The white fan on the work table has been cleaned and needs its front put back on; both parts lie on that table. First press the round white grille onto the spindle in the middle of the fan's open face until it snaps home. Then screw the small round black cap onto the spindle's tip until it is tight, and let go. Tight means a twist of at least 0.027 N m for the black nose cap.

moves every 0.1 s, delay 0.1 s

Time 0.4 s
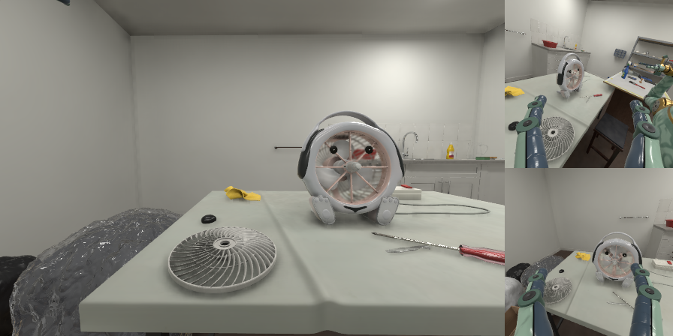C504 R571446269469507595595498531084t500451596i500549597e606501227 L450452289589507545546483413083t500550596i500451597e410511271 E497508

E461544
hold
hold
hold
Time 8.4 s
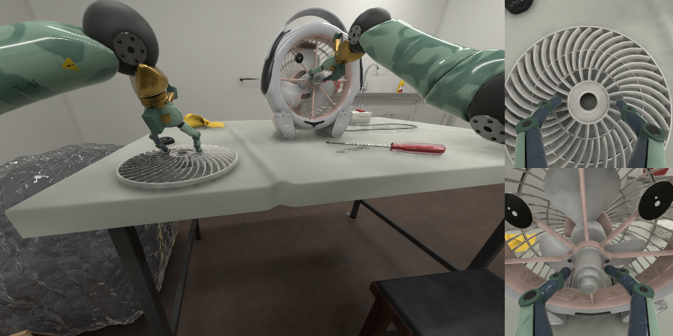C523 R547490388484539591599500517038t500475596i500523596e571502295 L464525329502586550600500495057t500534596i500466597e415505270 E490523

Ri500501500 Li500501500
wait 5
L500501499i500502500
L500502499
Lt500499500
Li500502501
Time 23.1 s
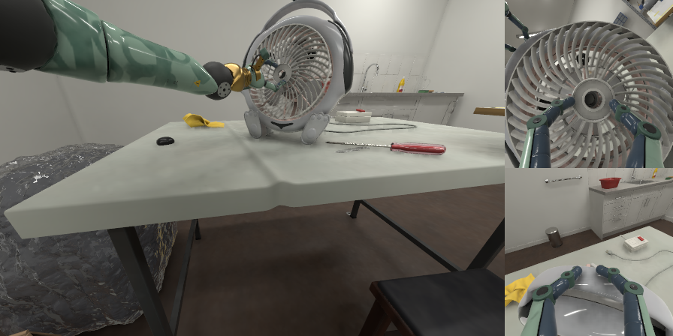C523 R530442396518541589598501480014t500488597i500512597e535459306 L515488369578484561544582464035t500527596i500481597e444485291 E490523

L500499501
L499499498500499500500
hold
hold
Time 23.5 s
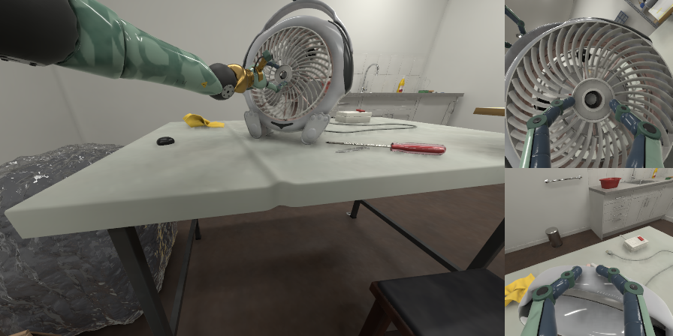C523 R530442396518541589598501480014t500488597i500512597e536459306 L516488371578485561544582464035t500527596i500481597e449483292 E490523

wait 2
L499499496
R499500496 L499498495
hold
R500500497
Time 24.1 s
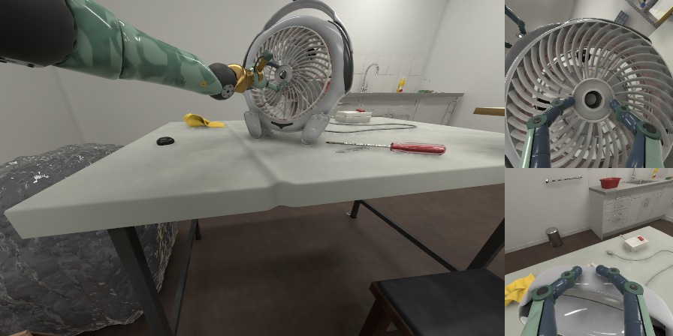C523 R530443396518541589598501480014t500488597i500512597e536460306 L516488371578484561545582464035t500527596i500481597e448484291 E490523

hold
hold
R500502497
R500505497
R500507497
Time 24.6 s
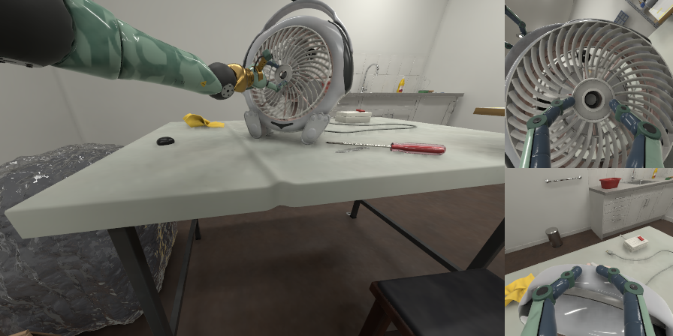C523 R530443395518540590598501480014t500487597i500512597e536461306 L516488371577484561545582464035t500527596i500481597e449484291 E490523

R500509498t500500499
R499511498
R499512498
hold
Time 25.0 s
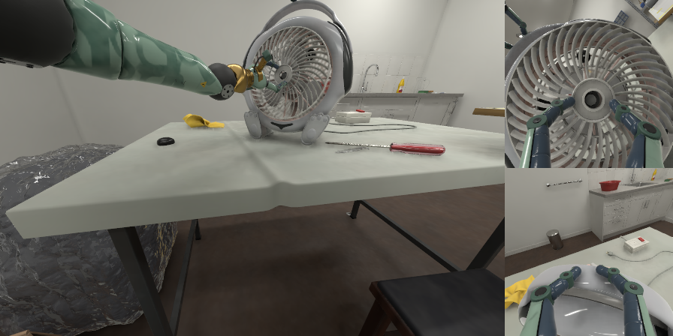C523 R530443395518538590598502480015t500487596i500512597e537463307 L516488371577484561545582464035t500527596i500481597e449484292 E490523

hold
Rt500501500 L501499502
R499513499t500503499i500495498 L501499505
R500512499t500507498i500489496 L502499506
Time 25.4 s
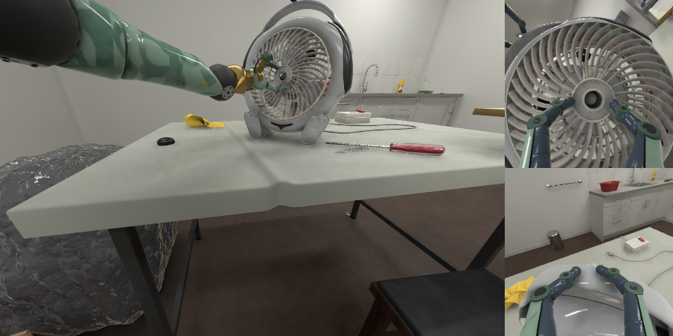C523 R530443396518538591598502479015t500487596i500512597e537463307 L516488372578484561545582464035t500527596i500481597e450484292 E490523

Rt500509496i500486494 L503499505
Rt500509497i500489496
R500512498t500507498i500497499 L501498499
Rt500505499i500501501
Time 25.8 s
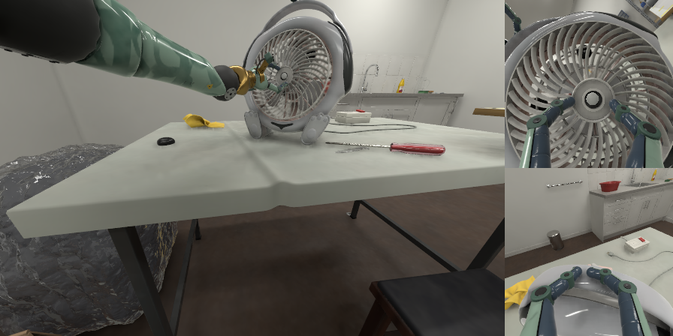C523 R530443396518538591598502480004t500488596i500503593e537463307 L517488374578484561545582464035t500527596i500481597e455483292 E490523

Rt500504499i500503502
Rt500503499i500505502
Rt500502499i500506502
hold
Ri500506502 L501499499
Rt500501500
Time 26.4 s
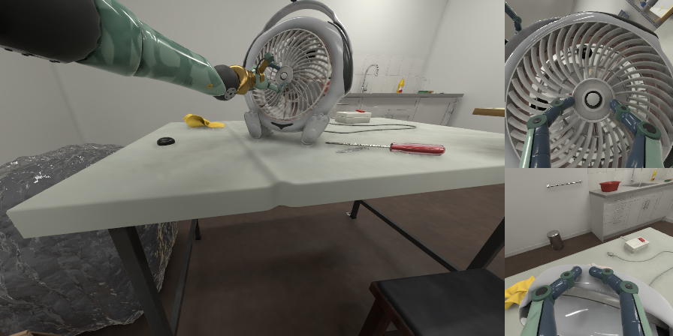C523 R530443396518538591598502480008t500487596i500506594e537463307 L517488374577484561545582464035t500527596i500481597e455483292 E490523

Ri500504502
hold
Ri500503501
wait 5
L500499499
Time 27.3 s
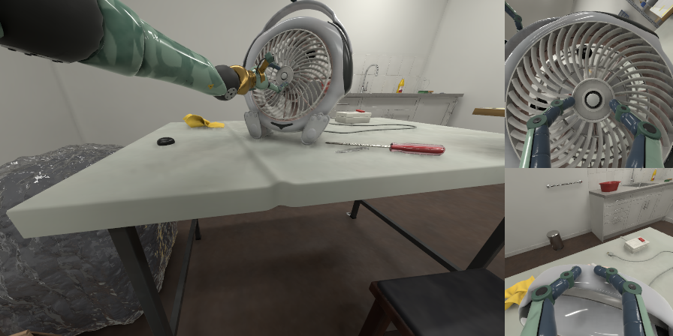C523 R530443396518538591598502479013t500487597i500510596e537463307 L517488374577484561545582464035t500527596i500481597e455483292 E490523

L500499501
L501499502
L501499501
hold
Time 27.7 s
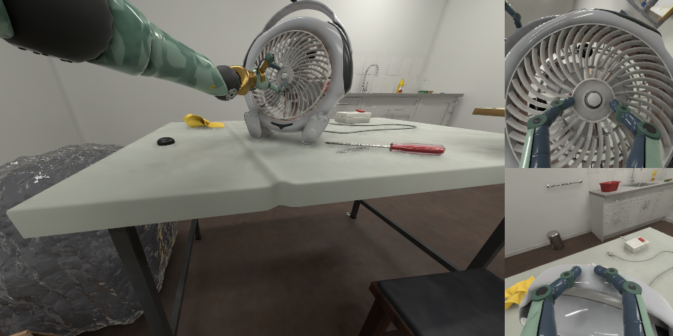C523 R530443396518538591598502479013t500487597i500510596e537463307 L518488376577484561545582465035t500527596i500481597e458483293 E490523

hold
L500500499
L501500501
L501500502
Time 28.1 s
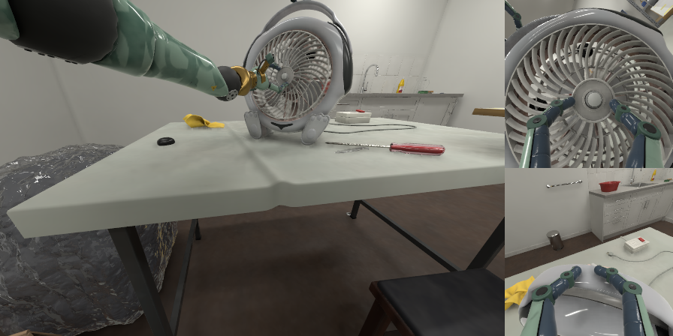C523 R530443396518538591598502479013t500487597i500510596e537463307 L518488376577484561545582465035t500527596i500481596e459483293 E490523

L502500502
hold
Rt500501499 L502501502
hold
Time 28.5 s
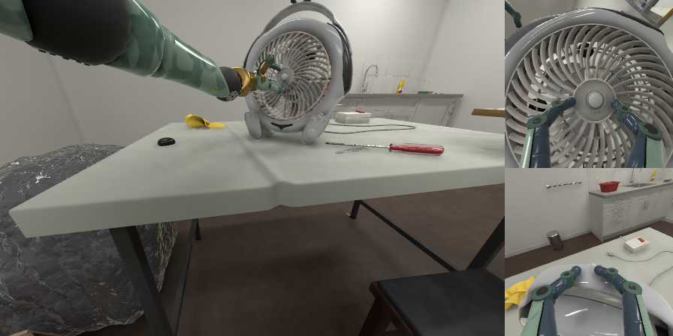C523 R531443396519538591598502479013t500487597i500511596e537463307 L518488377578484561545582465035t500528596i500482596e463484293 E490523

hold
hold
L501500499
Lt500470490i500535479
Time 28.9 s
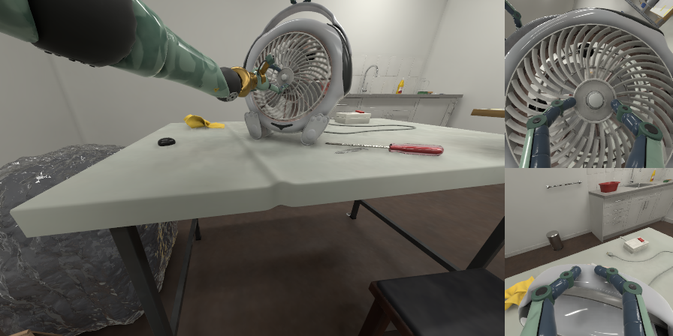C523 R531443396519538591598502479013t500487597i500511596e536463308 L518488377578484561545582465035t500528596i500482596e463484293 E490523

L501500499500500501500t500478495i500526488
Lt500493500i500504500
Rt500501500 Lt500505500i500486501
Lt500507501i500483501
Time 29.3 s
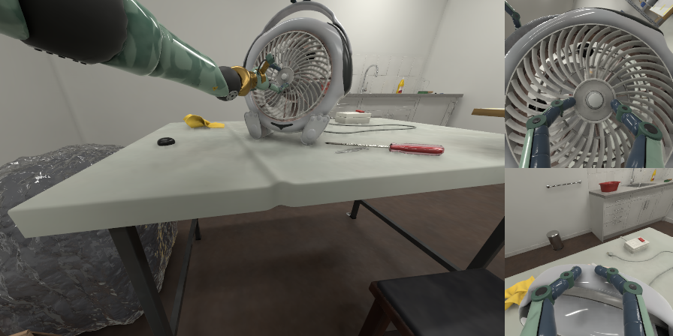C523 R530443396518538591598502479013t500487596i500511596e537463307 L518488376578484561544582465035t500528596i500481596e461483293 E490523

Lt500509500i500480500
L501500499t500509500i500488499
Lt500509500i500496500
L500501497t500510500i500497500
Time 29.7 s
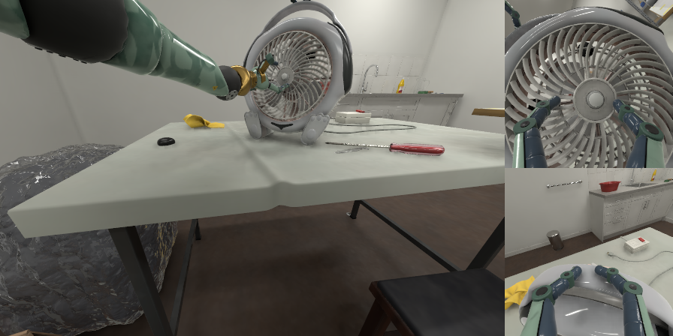C523 R530443396518538591598502479013t500487597i500511596e537463307 L518488377578485561544582464055t500531596i500465596e462483293 E490523

L495500489t500511499i500498500
L490497479t500504499i500499500
L482496469498498499500t500497500i500501500
L476496461495496498500
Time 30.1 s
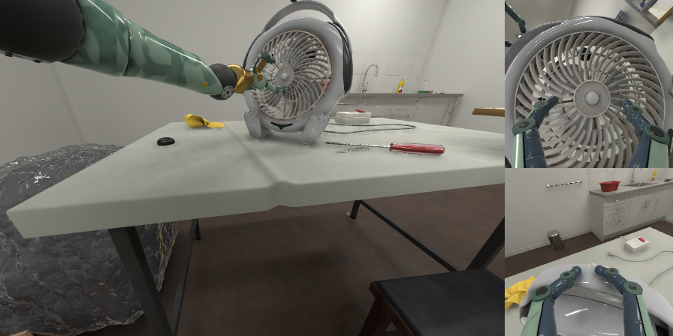C523 R530443396518538591598502480013t500487596i500511596e537463307 L515488371577485562545582464066t500540596i500463597e451483292 E490523

L475496466493494498500t500496500
L477499480490492497500t500498500i500501500e490562475
L477502492487489496500e508553478
L476504496486488496500e513539482
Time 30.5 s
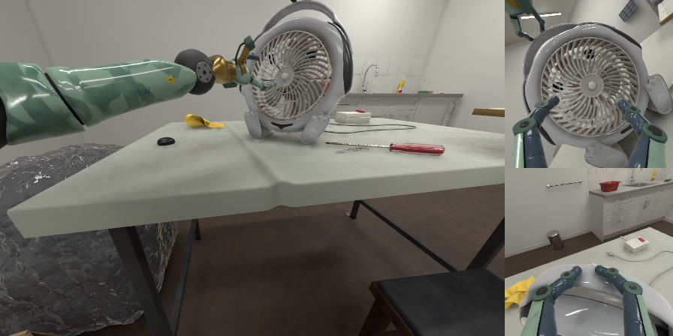C523 R530443396518538591598502480013t500487596i500511596e537463307 L504488360570491571552575459061t500536596i500464597e435503283 E490523

L476505497486487496500e511527486
L478505497486487496500e509519490
L478505497486488496500e507513492
L478505497486488496500
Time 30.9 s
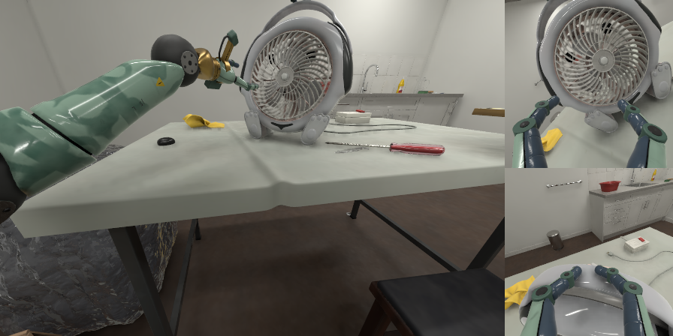C523 R530443396518538591598502480013t500487596i500511596e537463307 L494490359555504583564562455060t500536596i500464597e439517277 E490523

L478505497486488495500
L479505497486488495500e498502498
L479504497486488496500
L478504498486488496500
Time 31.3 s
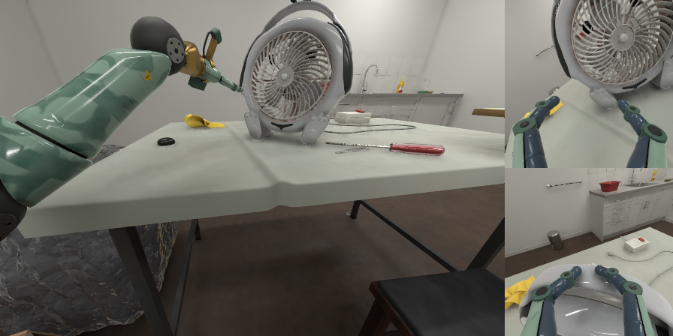C523 R530443396518538591598502479013t500487596i500511596e537463307 L482493358538521590577546457060t500536596i500464597e440520274 E490523

L478505498486488496500
L478505497486488496500
L478504497486488496500
L478504498487488496500
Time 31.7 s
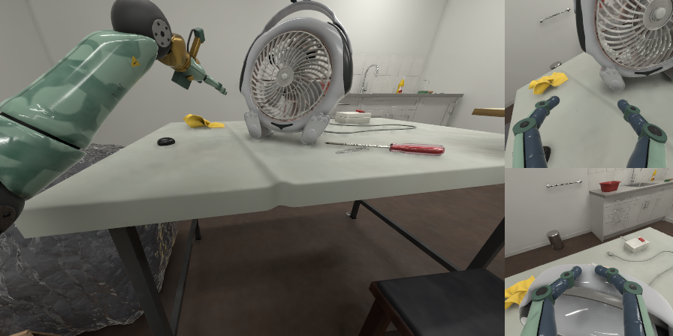C523 R530443396518538591598502480013t500487596i500511596e537463307 L472496357524538589587532463060t500536596i500464597e439519275 E490523

L479505498486489496500
L479505497486489496500e487487505
L478505497486488496500e479482505
L477505498486488496500e479480505
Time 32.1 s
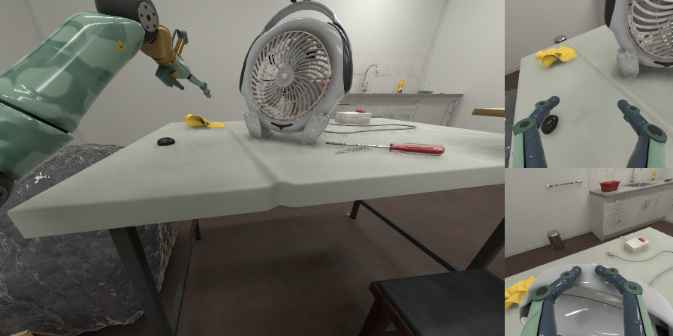C523 R530443396518538591598502480013t500487596i500511596e537463307 L463499356512555583594520474060t500536596i500464597e434514277 E490523

L478505498486488496500e481479505
L478504498486488496500e485481505
L478504498486488496500e491484505
L478505498486489496500e492484504
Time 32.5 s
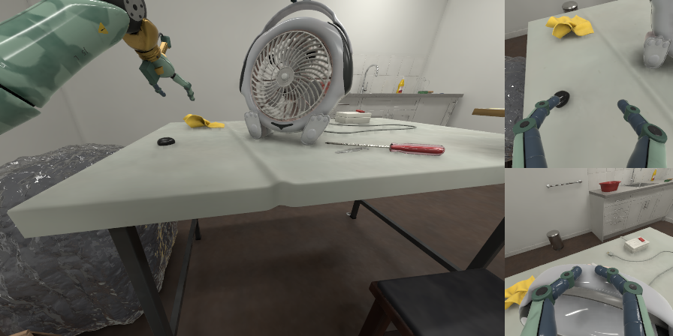C523 R530443396518538591598502480013t500487596i500511596e537463307 L454501356503569573598511486060t500536596i500464597e428507278 E490523

L478505498486489496500e492483504
L478505498486488496500e492481504
L478505498486488496500e495483505
L478506499486488496500e498484505
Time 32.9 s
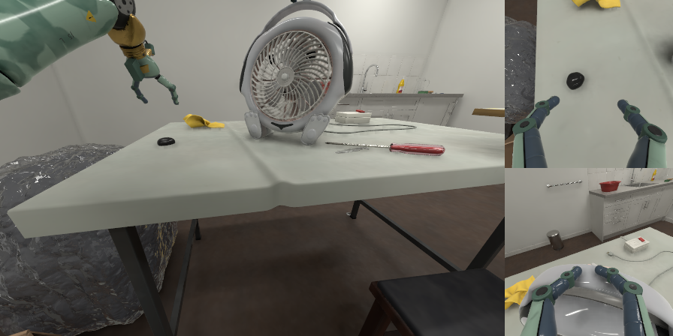C523 R530443396518538591598502480013t500487596i500511596e537463307 L443504355496584554600502504060t500536596i500464597e424498280 E490523

L480514507488490497500e502485507
L483526519491493498500e511488510
L489528522495496499500
L495522518
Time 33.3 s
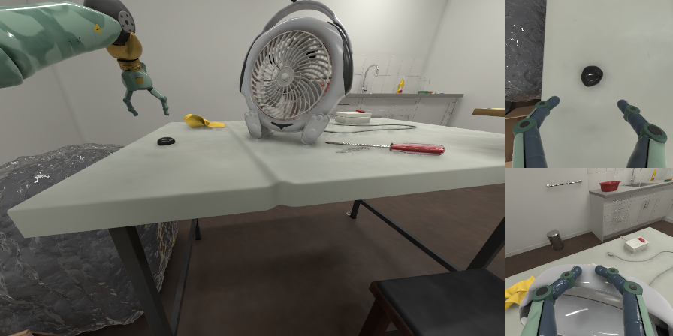C523 R530443396518538591598502480013t500488596i500511596e537463307 L435513361494591541599500516060t500536596i500464597e428493284 E490523

L498513511
hold
hold
hold
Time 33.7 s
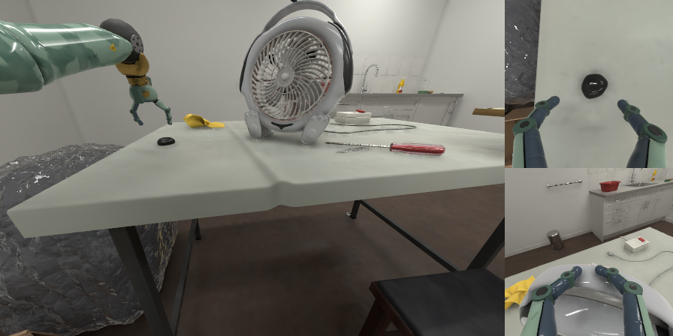C523 R530443396518538591598502480013t500488596i500511596e537463307 L435517364493591541599500516060t500536596i500464597e430493285 E490523

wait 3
L501500500
hold
L501499500
hold
hold
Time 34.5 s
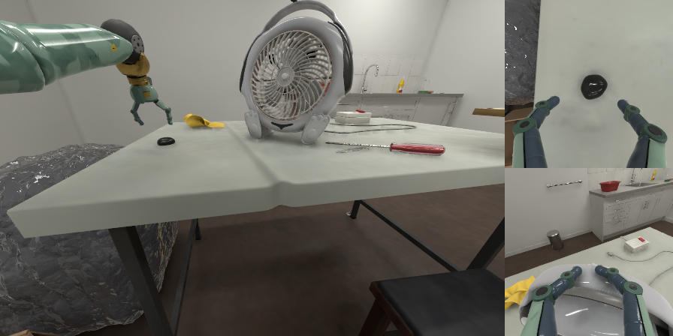C523 R530443396518538591598502480013t500488596i500511596e537463307 L435517364493591541599500516060t500536596i500464597e430492285 E490523

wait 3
L501501500501504500500t500499500i500505500
L502503502502509499500t500492501i500514500
L501504503502513499500t500498500i500505500
L501504504503516500500t500501500i500497500
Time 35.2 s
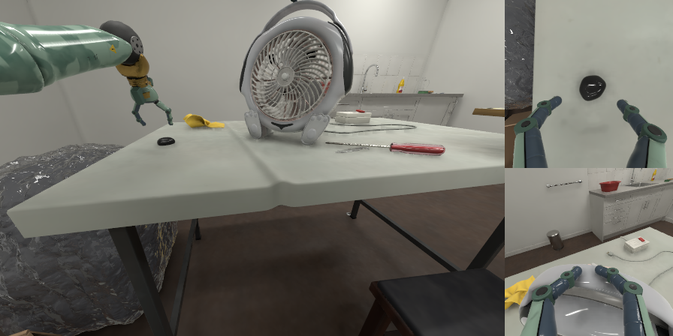C523 R530443396518538591598502480013t500488596i500511596e537463307 L435518365498590543600499507049t500532597i500472597e430493285 E490523

L501505504503517500500
L502506504503517500500
L502505504503517500500
L502506504503516499500
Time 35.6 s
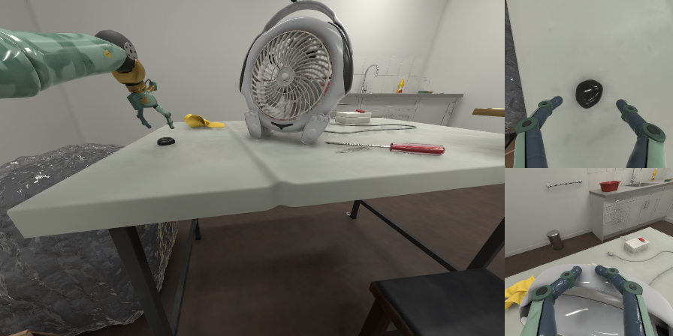C523 R530443396518538591598502480013t500488596i500511596e537463307 L436520367509588546598499482057t500535596i500467597e430492285 E490523

L502514504503514499500
L502521504502511500500
L502521503501506500500
L501516501
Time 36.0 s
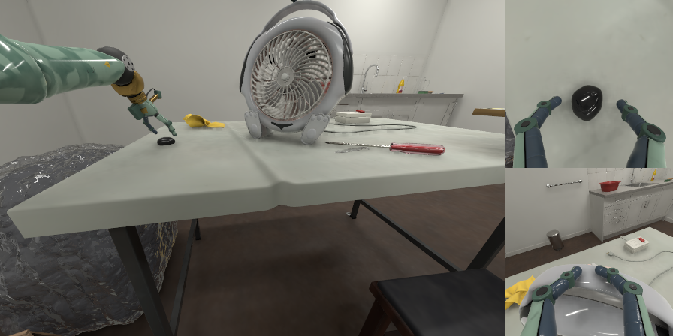C523 R530443396518538591598502480013t500488596i500511596e537463307 L436526369518587546593499464058t500535596i500466597e433492286 E490523

L501509499
hold
hold
hold
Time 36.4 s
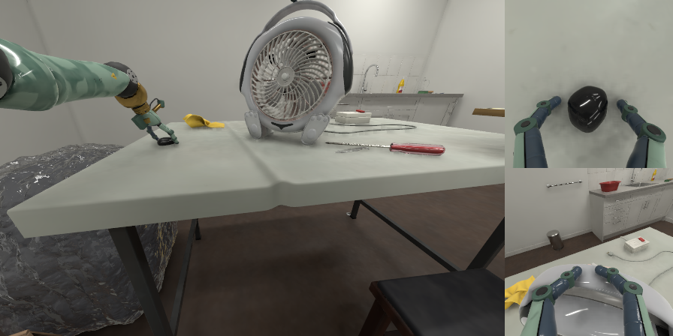C523 R530443396518538591598502480013t500488596i500511596e537463307 L436530370519587546593499463058t500535596i500466597e435493287 E490523

hold
hold
Li500499500
hold
L501500497
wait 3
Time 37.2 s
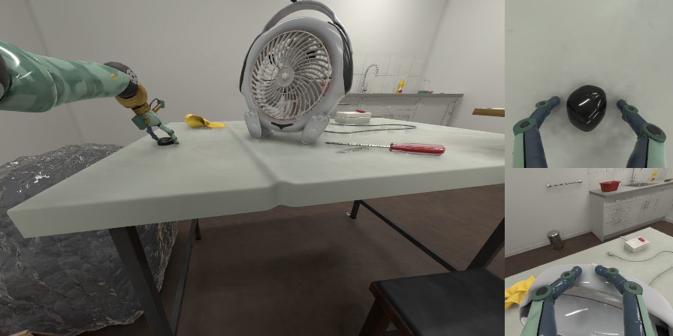C523 R530443396518538591598502480013t500487596i500511596e537463307 L437531370519587546593500463059t500535596i500465597e434493287 E490523

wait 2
L499499499i500501501
Lt500495500i500506500
hold
Lt500496500
Li500505500
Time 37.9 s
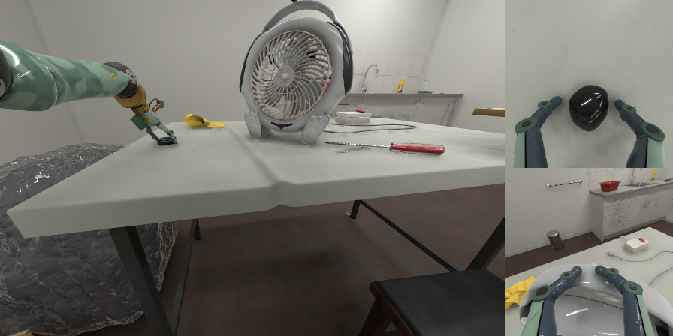C523 R530443396518538591598502480013t500488596i500511596e537463307 L436530370519587546593500463050t500530596i500470597e435493287 E490523

Lt500499500i500505500
Lt500499500i500505500
Lt500503500i500505500
Li500505500
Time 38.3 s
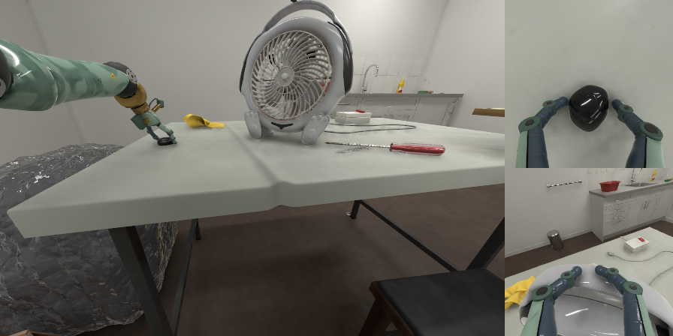C523 R530443396518538591598502480013t500488596i500511596e537463307 L436530370519587546593499463046t500531596i500474597e435493287 E490523

Li500505500
Li500505500
Li500505500
Li500505500
Li500505500
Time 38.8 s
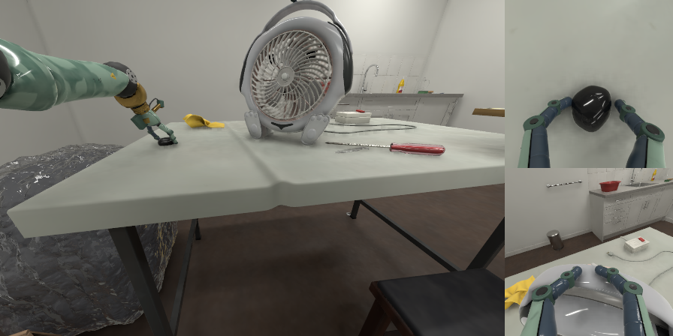C523 R530443396518538591598502480013t500488596i500511596e537463307 L436530370519587546593499463043t500533596i500478597e435493287 E490523

Li500505500
Li500505500
Li500505500
Lt500498500i500501500
Lt500489499i500511496
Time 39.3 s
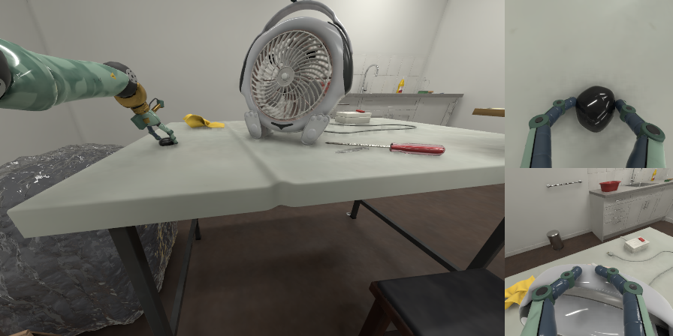C523 R530443396518538591598502480013t500488596i500511596e537463307 L436530370519587546593499463039t500533596i500483597e435493287 E490523

Lt500481498i500521491
Lt500477495i500528485
Lt500485498i500520491
Lt500492499i500514495
hold
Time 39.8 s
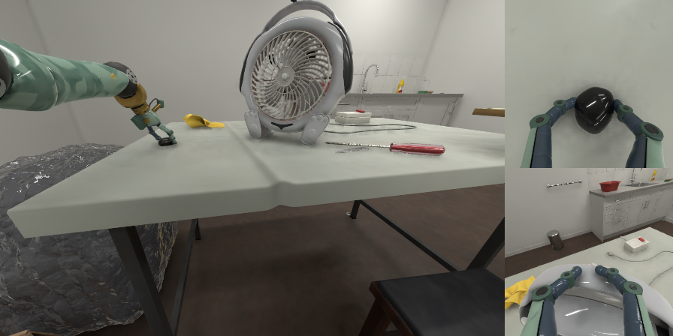C523 R530443396518538591598502480013t500488596i500511596e537463307 L436530370519587546593499463035t500530596i500484596e435493287 E490523

hold
L501489496i500513496
L502477493
L504464490502501500500
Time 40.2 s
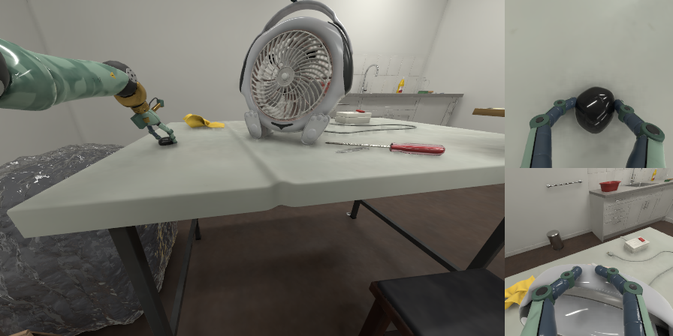C523 R530443396518538591598502480013t500488596i500511596e537463307 L436527369519587546593499463036t500531596i500484596e432493286 E490523

L509456489504502500500
L518462490509503499500e489507493
L527473492514505498500e493515491
L530482493516507498500
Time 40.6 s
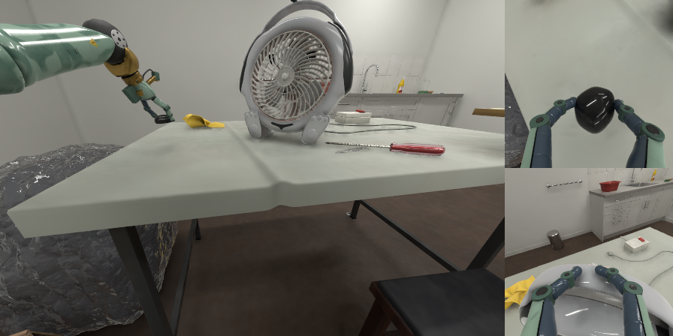C523 R530443396518538591598502480013t500488596i500511596e537463307 L442512366522581554592502460036t500531596i500484596e426496282 E490523

L531486494517507498500
L531487495517507498500
L531487495517507498500
L531488495516507497500
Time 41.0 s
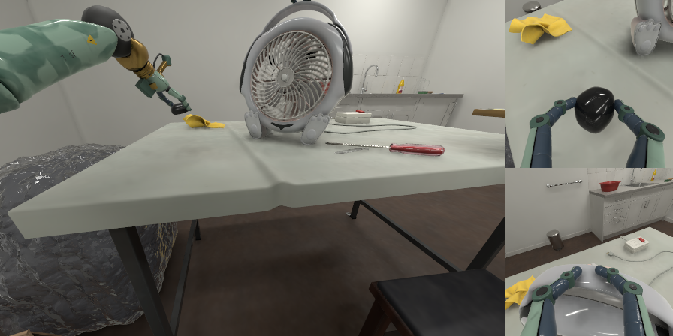C523 R530443396518538591598502480013t500488596i500511596e537463307 L453506364529567568588510453036t500531596i500484596e425502279 E490523

L531488496516506497500
L531487496517506498500
L531487495517507498500
L531488495517507498500
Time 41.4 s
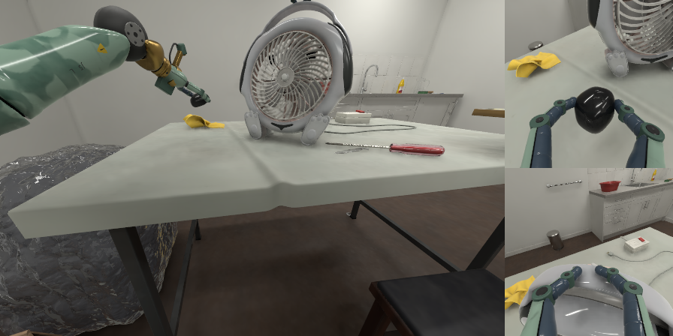C523 R530443396518538591598502480013t500488596i500511596e537463307 L468500362539545580583521448036t500531596i500484596e427508277 E490523

L530488495517507498500
L530488495517507498500
L531488496517507498500e516512501
L531488496517506498500
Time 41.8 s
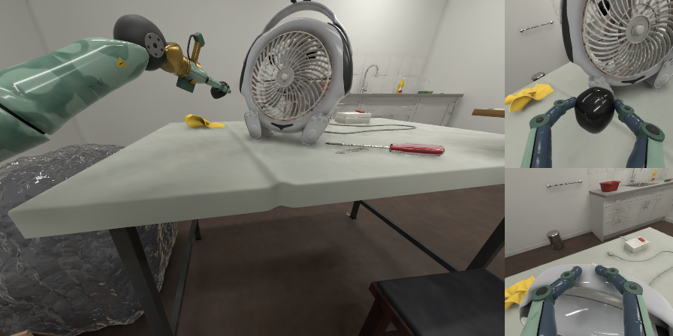C523 R530443396518538591598502480013t500488596i500511596e537463307 L480495361548525584579531446036t500531596i500484596e430511276 E490523

L530487496517506498500
L530487496517507498500
L531488496516507498500
L531488496516506498500
